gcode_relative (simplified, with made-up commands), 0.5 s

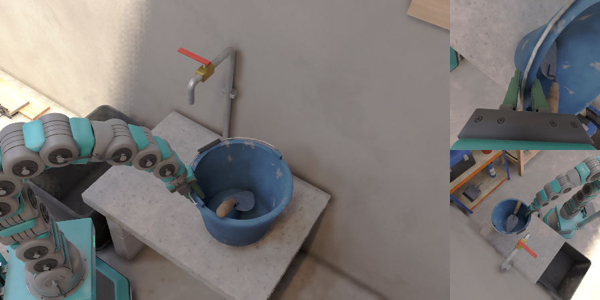R 488 76 199, 40 6 -91, 91 9 41, 19. Camera 371 -659 1298, 16 63 -76, 98 -19 5

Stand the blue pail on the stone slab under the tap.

G91 G1 X-44.4 Y78.9 Z-4.0 A0.0 B0.0 C0.0 S0.0
